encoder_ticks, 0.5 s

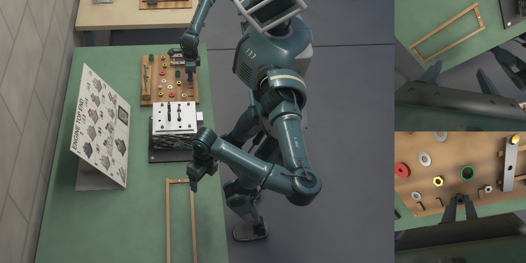R joints 75 68 -110 126 64 -67 65, 310 -270 19, 0 0 -100, 0 -100 0, 20. L joints 119 97 -112 128 -88 98 -9, 299 396 212, 0 -1 -100, -66 -75 1, 82. Torso joints 438. Base. Camera 367 1119 1382, -4 -62 -79, -100 6 1
2904,2822,794,3484,2776,1286,2786,20,3408,3150,776,3508,1051,3160,1947,82,438,0,0,2048

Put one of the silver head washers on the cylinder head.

2975,2720,841,3541,2855,1188,2905,17,3406,3149,775,3507,1050,3157,1948,82,438,0,0,2048
